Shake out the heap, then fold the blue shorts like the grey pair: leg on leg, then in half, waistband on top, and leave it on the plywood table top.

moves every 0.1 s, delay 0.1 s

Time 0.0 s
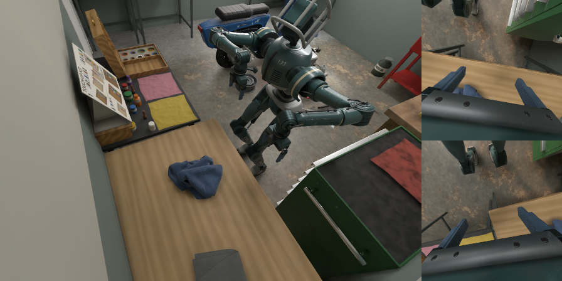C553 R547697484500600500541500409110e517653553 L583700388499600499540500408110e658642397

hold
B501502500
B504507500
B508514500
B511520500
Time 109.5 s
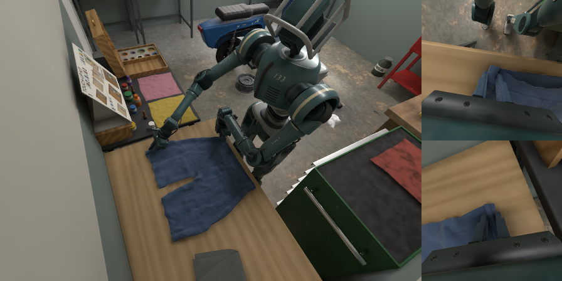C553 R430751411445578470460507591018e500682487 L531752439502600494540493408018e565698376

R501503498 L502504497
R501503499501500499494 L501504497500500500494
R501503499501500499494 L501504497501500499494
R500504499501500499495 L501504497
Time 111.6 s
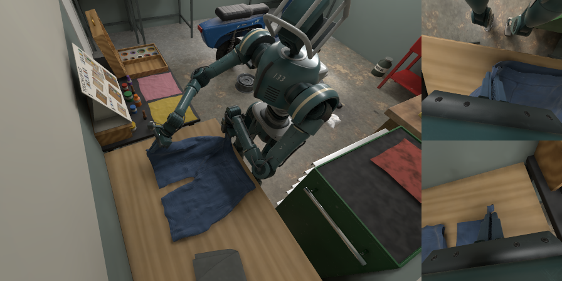C553 R439722393444578471456501590004e495673481 L537732426499600503540503408005e570695359

R515469468500497501500 L510481478504500502500e506481467
R515471469500498501500 L510482478504500501500e509482468
R515472469499498501500e499479476 L510483478504500501500e515486472
R514475470499498501500e500478477 L510485479504500501500
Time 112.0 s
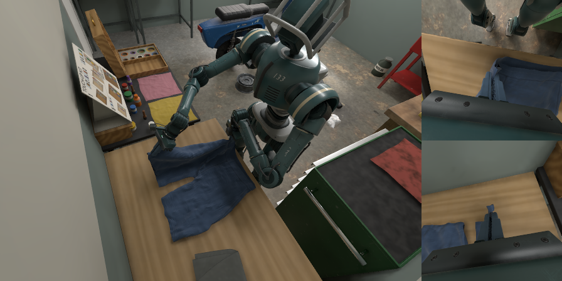C553 R446708380443576469453500588004e494665471 L541724417496600509540510409005e574689346

R513476471499498501500 L510486480504500501500
R514480472500498501500 L509488481504500501500
R512481474500498501500 L508489482504500502500
R511484477499498501500 L507491484503500501500
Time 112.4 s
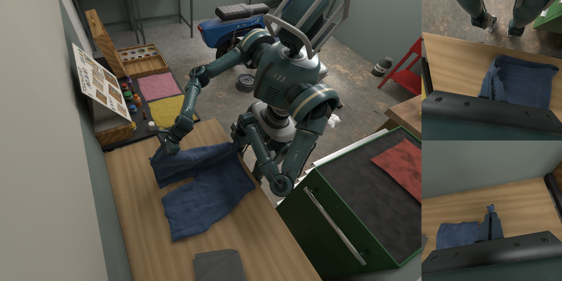C553 R452699368443575467450500587004e495658461 L545718408494599514540516409005e582684336

R510487480499498501500 L507493486503500501500
R508490484e505488486 L505495489
R506492487e504487489 L504496492502500501500
R503495493e502491493 L502497495
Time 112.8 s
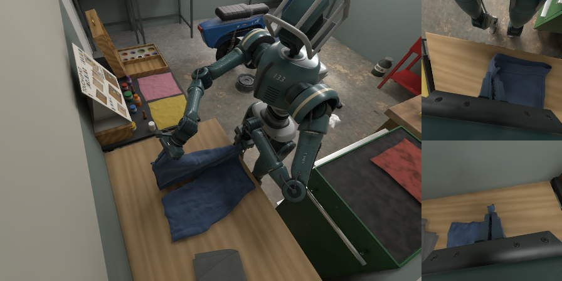C553 R456693359443575465448500585004e499653454 L548715402492598518539520410005e590680330

L501499498
hold
R500500500
hold
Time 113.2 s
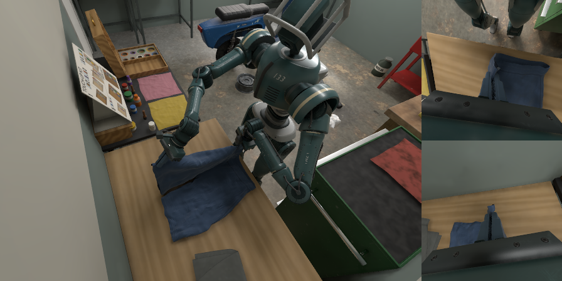C553 R457692358443574465448500585004e499651452 L548714401491598519539521410005e592678328

hold
hold
hold
hold
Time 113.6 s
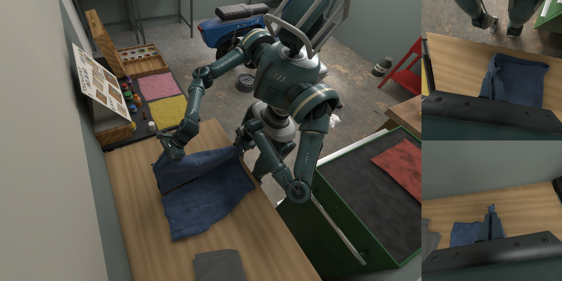C553 R457692358443574465448500585004e499651452 L548714401491598519539521410005e592678329

hold
hold
hold
hold
